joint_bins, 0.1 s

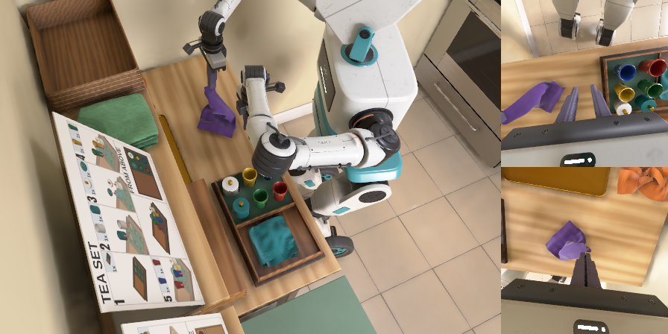R joints 105 42 -104 101 98 -81 38, 482 -183 141, 6 3 -100, 34 -94 -1, 2. L joints 110 18 -104 111 -76 77 109, 361 27 141, 2 1 -100, -34 94 0, 31. Torso joints 281. Base. Camera 437 776 1230, -5 -49 -87, -100 7 3

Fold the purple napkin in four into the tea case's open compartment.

130 129 123 127 129 132 125 0 126 126 127 127 126 127 129 62 128 128 128 128
